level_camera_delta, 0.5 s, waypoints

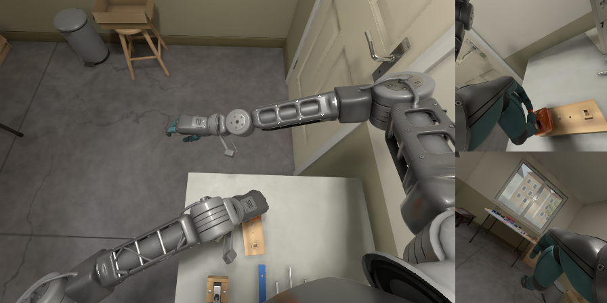R -160 610 288, -57 82 7, -82 -57 9, 24, tips 15 20 124, 15 74 125, 7 43 74, -10 40 66. L 68 638 58, 0 100 1, -90 0 -43, 0, tips 18 -35 106, 19 -54 108, 6 -45 63, -10 -43 55. Base. Camera 729, 0 93 36, 100 0 0

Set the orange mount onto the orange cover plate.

R500500500500500500499t500500500i500500500m500500500r500500500 L511504498499508500501t500497498i501505497m500500500r500500500 B500500500
